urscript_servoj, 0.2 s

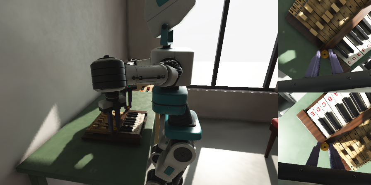R joints 77 21 -85 121 -101 96 143, 314 -35 82, 0 0 -100, 70 71 0, 27. L joints 112 62 -124 137 -93 72 -145, 308 237 83, 0 -1 -100, -61 -80 0, 26. Torso joints 356. Base. Camera 48 871 525, 19 -92 -34, -98 -20 -1
servoj([1.3358, 0.3691, -1.4912, 2.1031, -1.7623, 1.6736, 2.4919]) # right
rq_move(202) # right
servoj([1.9615, 1.0779, -2.1660, 2.3932, -1.6290, 1.2630, -2.5232]) # left
rq_move(202) # left
set_torso([0.356])
set_base([0.000, 0.000, 0.0000])

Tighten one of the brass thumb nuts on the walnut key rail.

servoj([1.3138, 0.3618, -1.4688, 2.0933, -1.7694, 1.7022, 2.8330]) # right
rq_move(172) # right
servoj([1.9492, 1.0831, -2.1601, 2.3933, -1.6347, 1.2648, -2.8824]) # left
rq_move(180) # left
set_base([0.000, 0.000, -0.0001])
